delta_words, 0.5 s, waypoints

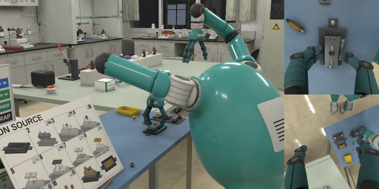R 269 231 1656, 0 100 0, -77 0 -64, 126, tips 0 -75 146, 12 74 147, -12 74 147. L 59 534 1531, 0 100 -1, 86 0 -51, 45, tips 0 32 145, 12 -31 147, -12 -31 147. Base. Camera 567, 0 24 97, 100 1 0

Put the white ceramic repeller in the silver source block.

R right 0 L up 21 open 1t500500500i500500500m500500500 B500500500
